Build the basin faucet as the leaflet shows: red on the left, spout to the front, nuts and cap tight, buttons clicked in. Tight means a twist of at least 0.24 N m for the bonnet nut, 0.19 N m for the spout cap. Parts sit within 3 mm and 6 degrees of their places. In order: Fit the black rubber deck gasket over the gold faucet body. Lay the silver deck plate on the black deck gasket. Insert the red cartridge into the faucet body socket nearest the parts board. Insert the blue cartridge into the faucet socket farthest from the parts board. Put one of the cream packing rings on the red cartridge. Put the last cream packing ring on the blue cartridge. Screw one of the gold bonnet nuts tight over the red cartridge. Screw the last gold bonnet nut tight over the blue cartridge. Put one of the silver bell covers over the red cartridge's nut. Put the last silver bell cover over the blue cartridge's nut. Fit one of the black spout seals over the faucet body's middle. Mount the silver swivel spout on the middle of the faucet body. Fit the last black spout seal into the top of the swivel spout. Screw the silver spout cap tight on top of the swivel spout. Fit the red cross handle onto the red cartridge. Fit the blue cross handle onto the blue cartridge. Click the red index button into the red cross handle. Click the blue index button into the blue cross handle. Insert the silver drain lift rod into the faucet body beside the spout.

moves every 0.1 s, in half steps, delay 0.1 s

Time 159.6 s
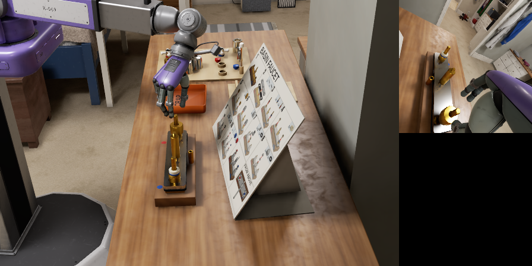C532 R476669556500600500442500419045t515517622i524578623m506577623r492531576l482531565e466618590

hold
R499494511500498500500m500501500
R498484530500492500500
R498484559500484500500
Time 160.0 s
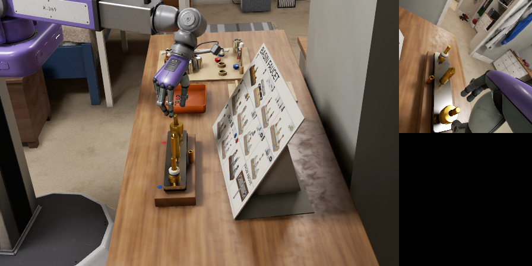C532 R476668557500600500443500418045t515517622i524578623m506578623r492532578l482532570e466618590

R498496588502478499500
R497508607502474499500
R497512615500472500500
R497512615500470500500
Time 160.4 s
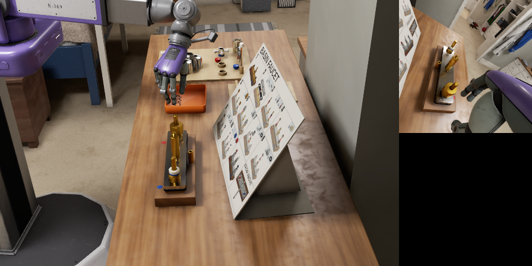C532 R476668575500600500456500410046t515517622i524578623m506578623r492532578l482532570e462617605

R499512615502470499500
R497512613502472499500
R497512613502472499500
R495512614502472499500
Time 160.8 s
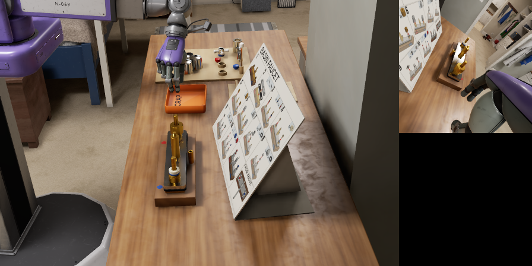C532 R476671599500600499475499403046t515517622i524578623m506578623r492532578l482532570e455619626

R492512612502470499500
R492512612502472499500
R490512613502472501500
R489512613502472501500
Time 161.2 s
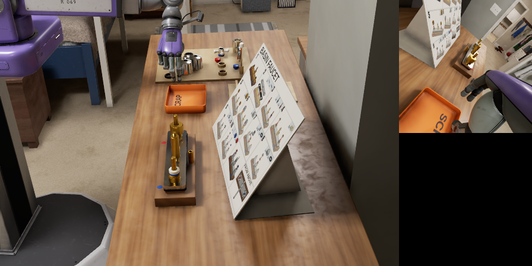C532 R475674622500600499495499400046t515517622i524578623m506578623r492532578l482532570e448621645

R486512612502470499500
R486510612502470499500
R484510613502472499500
R482512613502472501500
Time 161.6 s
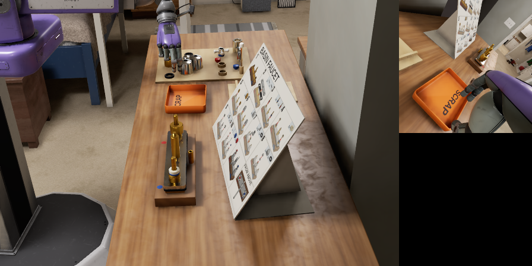C532 R472676645500600499516499401046t515517622i524578623m506578623r492532578l482532570e441623663

R482512611502472501500
R482512611502472499500
R480512612502472499500
R479512610502472499500
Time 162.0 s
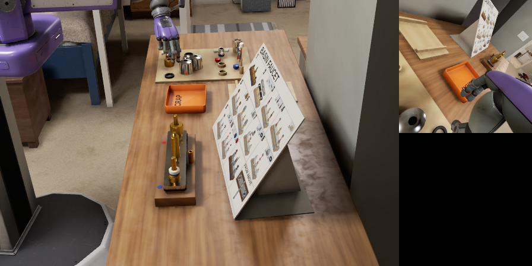C532 R468679668500600499535499406046t515517622i524578623m506578623r492532578l482532570e434625680

R479510610502472501500
R482516605502474501500
R484528592502476501500
R488538568504482499500
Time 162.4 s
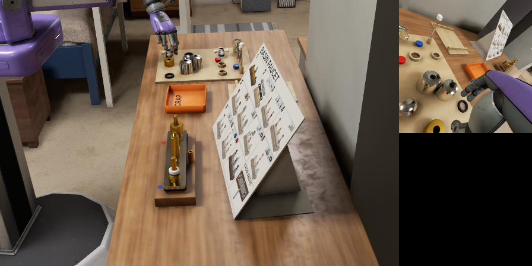C532 R464682690500600499551499414046t515517622i524578623m506578623r492532578l482532570e428627695

R494542537502490499500
R498532513
hold
R499502498
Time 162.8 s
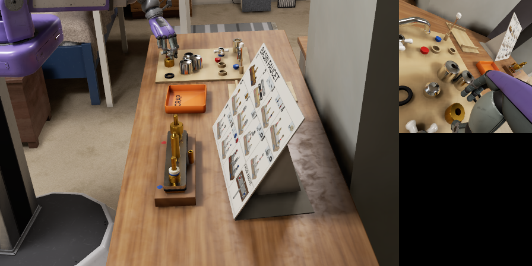C532 R463689697500600499557499418046t515517622i524578623m506578623r492532578l482532570e425634702

hold
hold
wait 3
R501498496
hold
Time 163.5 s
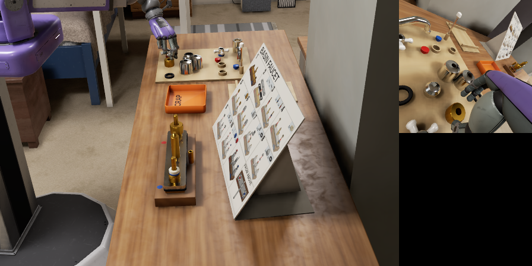C532 R463689697500600500557500418046t515517622i524578623m506578623r492532578l482532570e425634702

hold
hold
R498514499
R496528499
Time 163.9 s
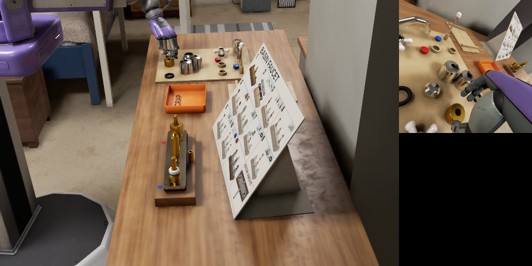C532 R463689696500600500557500418046t515517622i524578623m506578623r492532578l482532570e425634702

R496532499
R498526499
R499514498
hold
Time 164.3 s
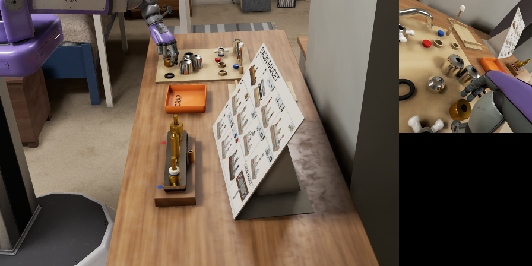C532 R463696697500600499557500418046t515517622i524578623m506578623r492532578l482532570e425639702

hold
Rt500501500i500498500m500499500
R499500498500502500500t500504500i500495500m500496500
hold
R499498498502498499500t500504500i500496500m500496500
Rt500503500i500496500m500496500
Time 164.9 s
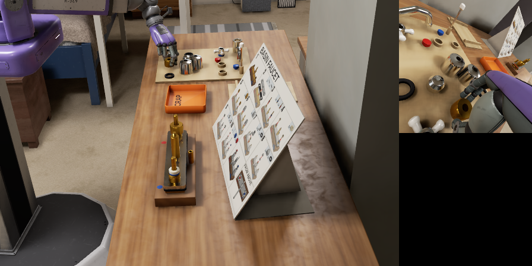C532 R463696697500600499556500417039t515520622i524574623m506575623r492532578l482532570e425639702

Rt500503500m500496500
Rt500503500i500496500m500496500
Rt500499500i500497500m500496500
Ri500498500m500501500
Rt500507498m500498499r500499498l500500499
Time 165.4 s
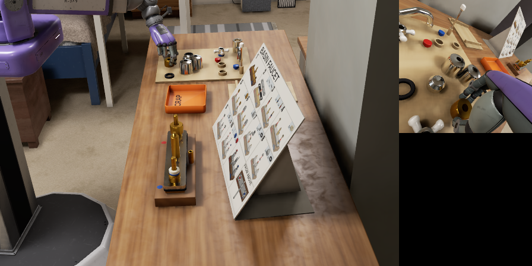C532 R463696697500600500557500418033t515522622i524569623m506570623r492532578l482532570e425639702

Rt501516496i499496499m500495498r500499496l501500497
Rt502520495i499493499m500491498l502499496
Rt502517495m500491497r500499496l502499496
R499496498t501517495i499491498m500490497r500499496l501499496
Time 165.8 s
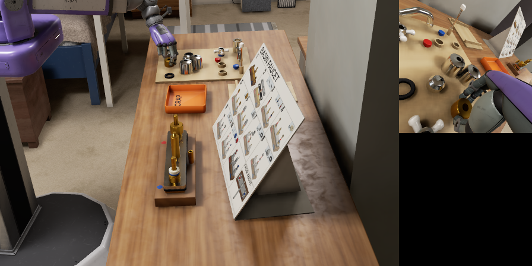C532 R463696697500600500557500418030t515525621i524569623m506570623r492531575l483531567e425639702

R499486498r500499496l501499496
R499472498r500499496l501499496
R499468498r500499496l501500496
R499470498r500499496
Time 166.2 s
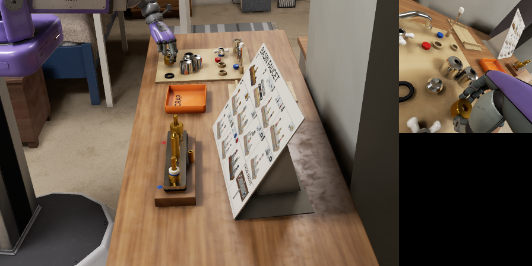C532 R463692696500600500557500418029t515525621i524568623m506570623r492530571l484530561e425637701

R499482498r500499496
Rr500499496l500501498
hold
Rr500500496l500501499
hold
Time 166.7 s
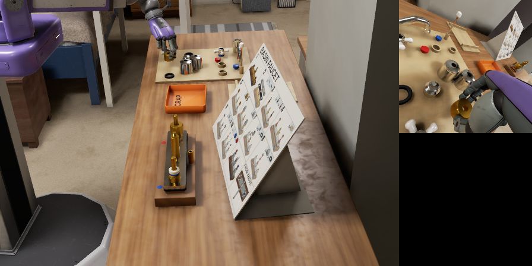C532 R463690696500600500557500418029t515525621i524568623m506570623r492528566l483531557e425634701

R504486493
R512464482500496500500
R527452463500490500500
R547458437500482500500
R561470416500478500500
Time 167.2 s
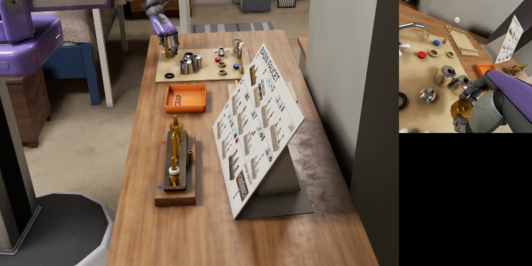C532 R466684693500600500560500420029t515525621i524568623m506570623r492528565l483531557e426630698

R567480408500476500500
R569486408499474498500
R569486408499474496500
R565488407499474496500t502517496m499490497r500500498
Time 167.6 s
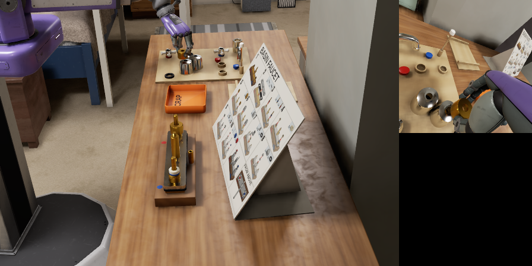C532 R479680676499600500572501431029t515525621i524568623m506570623r492528565l483531557e434626681

R561488402499474498500
R554488395499472498500
R544486392499470498500
R533484389499470498500
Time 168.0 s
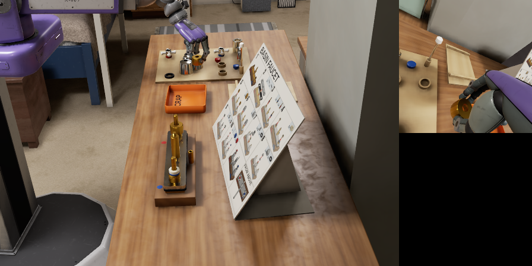C532 R491678657499600500584501445029t515525622i524568623m506570623r492528564l483531557e442624662

R526484385499468498500
R515484384499468496500
R508486383499468496500
R505486384499470498500
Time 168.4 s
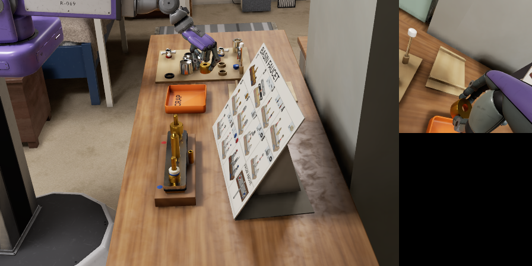C532 R497675634500600500594500465029t515525622i524568623m506570623r492528564l483531557e445622640

R500486384499470498500
R494484385499470498500
R490484382498468499500
R486484383498468499500
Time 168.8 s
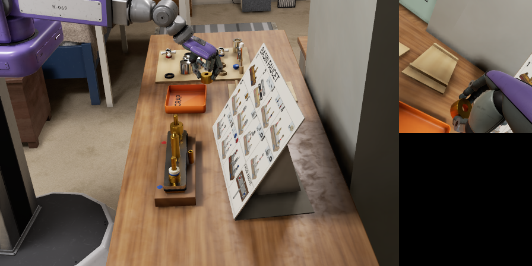C532 R498672611501600500599499486029t515525622i524568623m506570623r492528564l483531557e444620616

R484486386498470499500
R480486387500470500500
R478486386498468501500
R477486388498468501500
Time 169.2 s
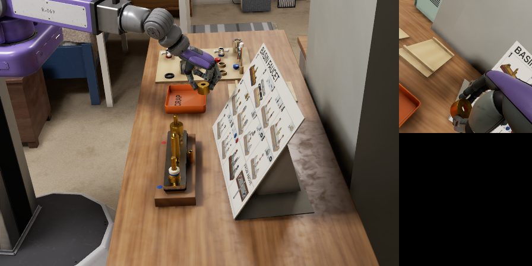C532 R495670588502600500600498508029t515525622i524568623m506570623r492528564l483531557e444618592

R475486389498470501500
R474484387500470500500
R472484387500470500500
R474486387498468501500
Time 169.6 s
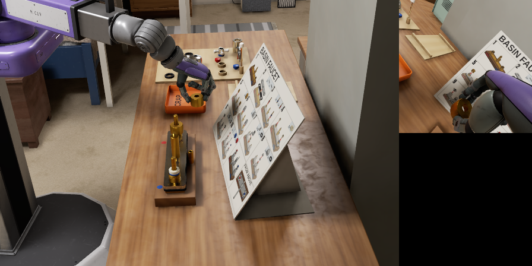C532 R490667565502600500596498529029t515525622i524568623m506570623r492528564l483531557e443616568

R473488391498470501500
R475486389498470501500
R473486389500470500500
R474484387498468501500
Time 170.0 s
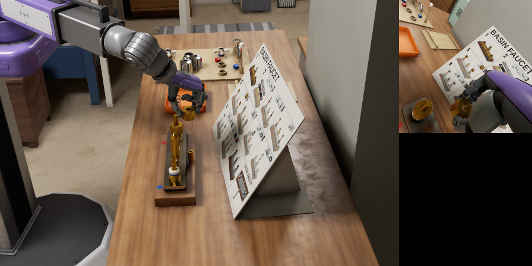C532 R485665543502600500587498549029t515525622i524568623m506570623r492528564l483531557e443614543

R472484387498470501500
R473486389498470501500t501518495
R473490389498470501500
R478508407498474501500
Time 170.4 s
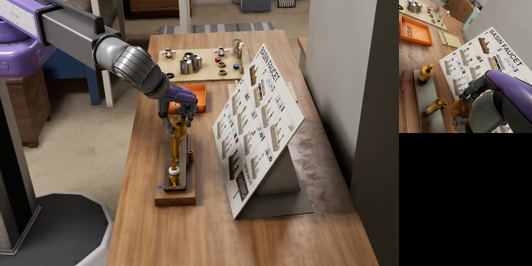C532 R479662520503600500574498567029t515525622i524568623m506570623r492528564l483531557e444612518

R484538438500482500500
R491554467500490500500
R497550488
R500532500
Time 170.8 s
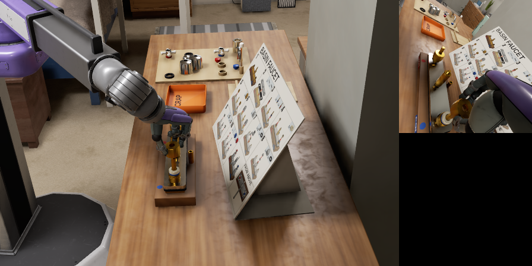C532 R476668505503600500564498577029t515525622i524568623m506570623r492528564l483531557e445618502

R499514502
hold
hold
hold
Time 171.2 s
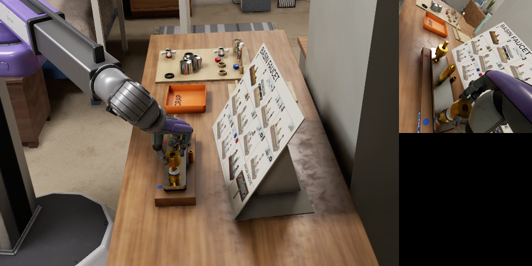C532 R476673505503600500564498577029t515525622i524568623m506570623r492528564l483531557e445621502

hold
hold
R499496504
hold
Rt500518494
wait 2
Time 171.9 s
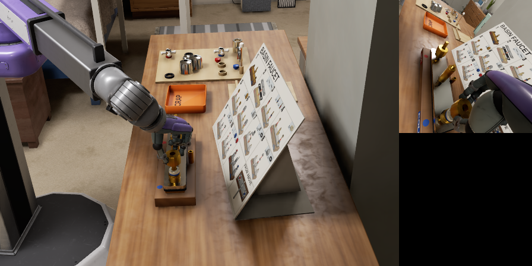C532 R476672506503600500564498577029t515525622i524568623m506570623r492528564l483531557e445621502

R499502502499500502500
R501506502497500505500
R501510502497500503500
R501510502
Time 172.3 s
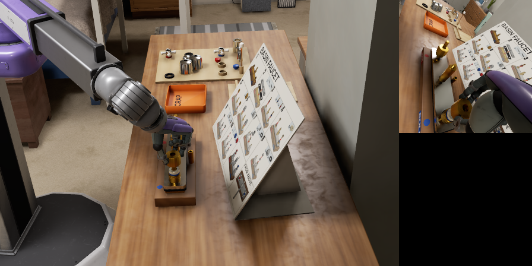C532 R476673506501600499564500577029t514525622i524568623m506570623r492528564l483531557e446622503

R499512502
R499512502
hold
hold
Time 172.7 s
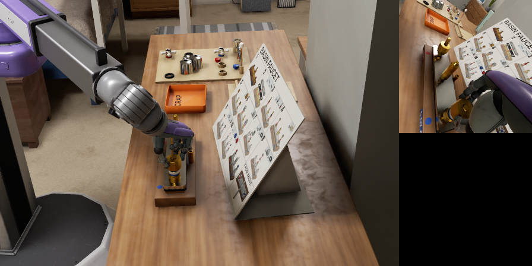C532 R476676506501600498564501577029t514525622i524568623m506570623r492528564l483531557e446624503

hold
R498510501
R498522501
R498528501
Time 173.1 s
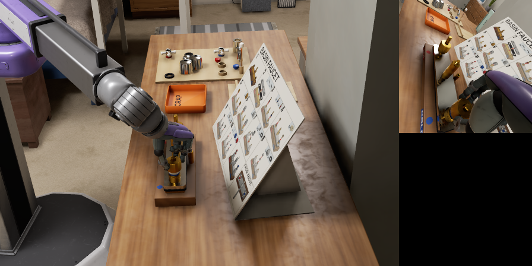C532 R476678506501600498564501577029t514525622i524568623m506570623r492528564l483531557e446625503

R499522502
R499512502
hold
Rt503518495i498493499m501490497
hold
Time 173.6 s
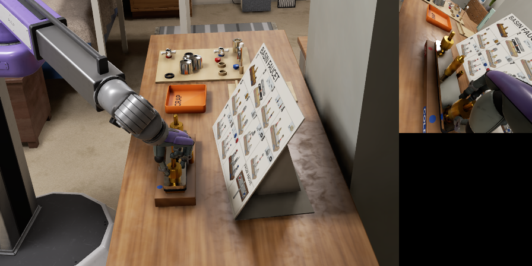C532 R476682506501600498564501577029t514525622i523568623m506570623r492528564l483531557e446629503

hold
R501502502500528500500
R501502502500558500500
R501502502500586500500
R501502502498606501500
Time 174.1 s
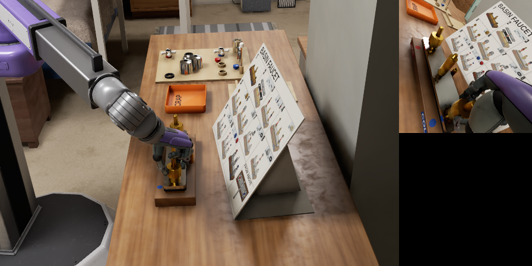C532 R476682506500600498581501558030t515525622i523568623m507570623r492528564l483531557e442629506

R501502502498616501500
R501502502498620501500
R500502500498618501500
R500502500498618499500
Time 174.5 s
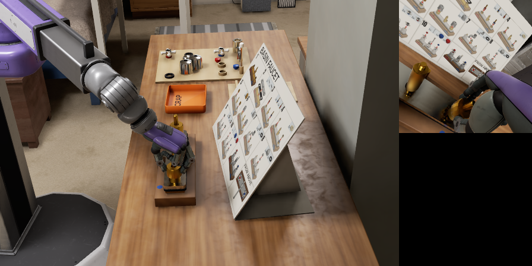C532 R477682506498600499599502483030t515525622i523568623m507570623r492528564l483531557e434628524

R500502500498616499500
R500502500498614501500
R502502499498614501500
R500502500498616501500
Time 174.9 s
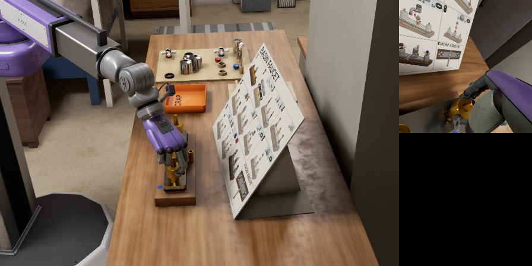C532 R477682505498600501557502418030t515525622i523569623m507570623r492528564l483531557e440628541

R499502498499620502500
R499502498499620502500
R499502498499618502500
R498502499499618502500
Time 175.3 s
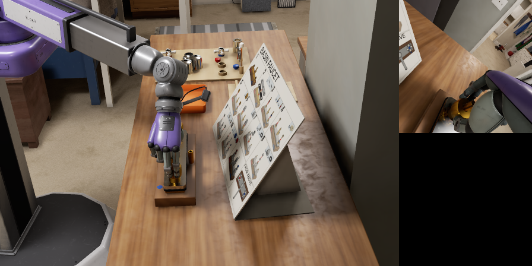C532 R477682505499600502480502402030t515525622i523569623m507570623r492528564l483531557e457628547

R497502497499620502500
R498502499501616504500
R498502499501602502500
R498502499501582502500
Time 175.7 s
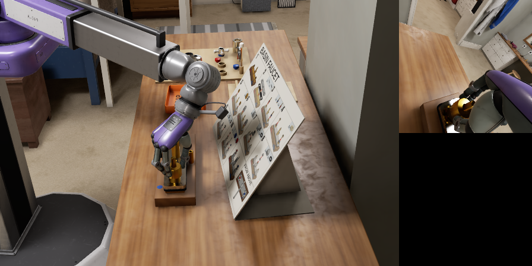C532 R477682505500600502416501446030t515525622i523568623m507570623r492528564l483531557e476629539

R498502499501550502500
R498502499502522501500
hold
hold
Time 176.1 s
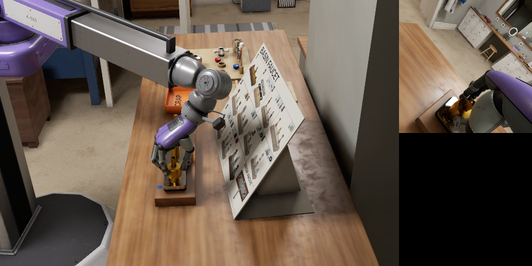C532 R477682505500600502404501474030t515525622i523568623m507570623r492528564l483531557e483629530

R498502501500502500500t502514496i500494499m499492497
Rt501505499i500498500m500497499r500500499
Rt500499500i500501500m501500500r500501500l501500500
R498502501500494500500m500501500r499500500l499500500
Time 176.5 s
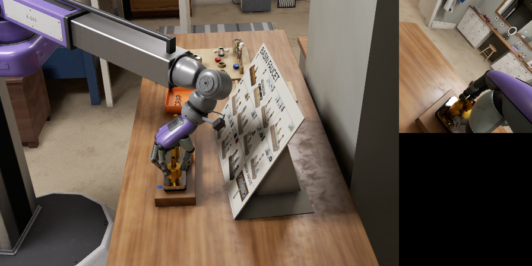C532 R477682505500600502403501474031t515524622i524569623m507571623r492528564l483531557e483629530

R498500501500472500500i499501500m500501500r500500499l499500500
R499496502500444500500t500499500m500501500r500500499l500500501
R499494504500416500500t500498500i500503500m500502500l501500500
R499496504499396498500t500494500i500507500m500506500r500500503l500500502
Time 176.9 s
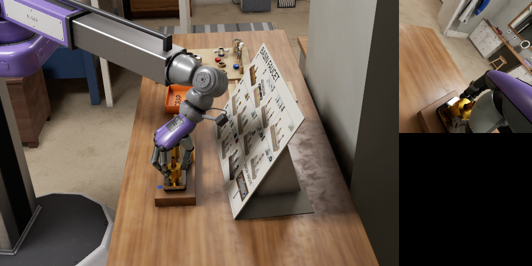C532 R477682505499600503413501451035t515522622i523571623m507572623r492529564l483531557e480629534

R499498502499386498500t500495500r499501506l500500508
R499496502498382499500t500497500i500504500m499503500l500500506
R499496502498382499500l500501506
R497496505499380496500r500502507
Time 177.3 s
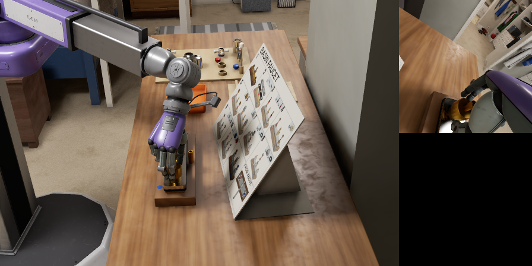C532 R477682505498600502473501404045t515517622i523577623m507578623r492530570l482531562e465629546

R497496503499382496500l500500506
R496496501499384496500r500501504l500500505
R496496499499386496500r500500502l500501505
R496496499501388496500
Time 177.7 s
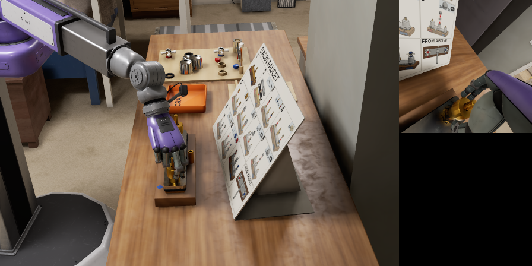C532 R477682506497600500552502415045t515517622i523577623m506578623r492531577l482531568e445628546

R498498499501386496500
R498498499501382496500
R498496499503384495500
R498496501503382497500
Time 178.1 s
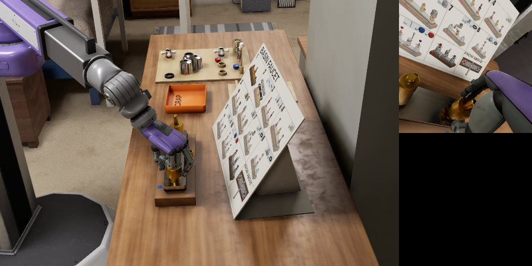C532 R476682506498600498597502477045t515517622i523577623m506578623r492531578l482532570e434629531

R500496500504382499500
R499496498504384499500
R499496498504398499500
R499496498504418499500
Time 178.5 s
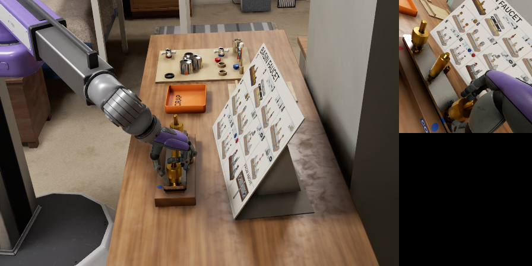C532 R476682505500600499584501554045t515517622i523577623m506578623r492531578l482532570e439629511

R498496501502452501500
R498496501502478501500
hold
hold
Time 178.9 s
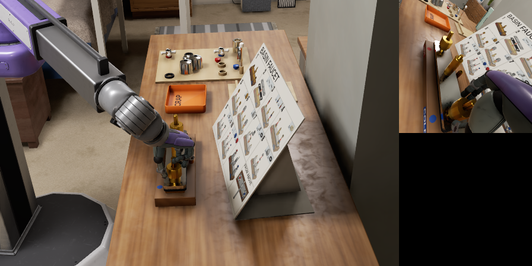C532 R476682505500600500565500576045t515517622i523577623m506578623r492531578l482532570e446629502

R501498502500502500500t500501500i500497500m500498500
Rt500505500i500494500m500495500
Ri500494500m500495500
Rt500505500i500493500m500495500
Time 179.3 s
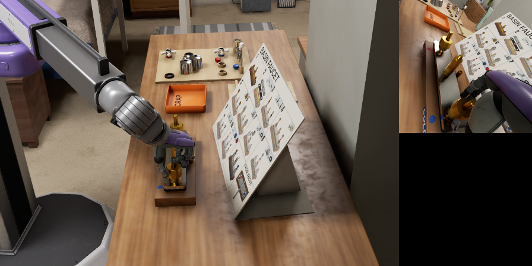C532 R476682505500600500565500576039t515520622i523573623m506574623r492531578l482532570e446629502

Rt500504500i501493500m500495500
Rt500504500m500495500
Rt500501499m500499499
R498500501500504500500t501513496i498491498m500494497r500500498l501500499
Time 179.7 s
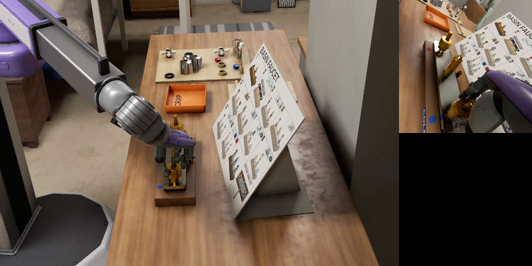C532 R477682505500600500565500576032t515522622i524569624m506570623r492531578l482532570e446629502

R498500501500528500500t502525492i498485497m500488496r500499496l501499496
R498498501500558500500t503531488i497482495m500485495
R498498501500588500500t504530488i497482495r500499496l502499496
R498498501498610501500t505531488i497481495m499483494r500499496l502500496
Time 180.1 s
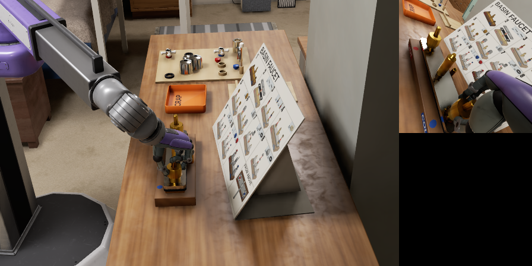C532 R477682505499600500583500556029t514525622i524567623m507569623r492530575l482531566e442629505

R498498501498620501500r500499496l501500496
R499498502498622499500r500499496l501499496
R499498502498622499500r500499496l500499496
R499500502498618501500r500499496
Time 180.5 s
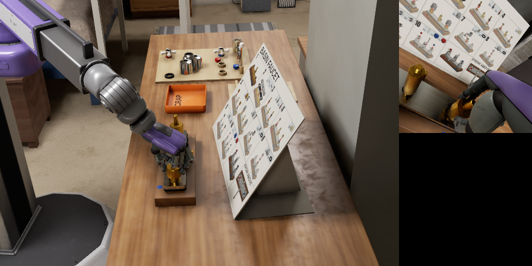C532 R477682505499600501597501477029t514525622i525567623m507569623r492529570l484531561e434629524

R499500502498616501500r500499496l500500498
R499500502496614501500r500500496l500501498
R499500502497616503500
R501500502499618502500
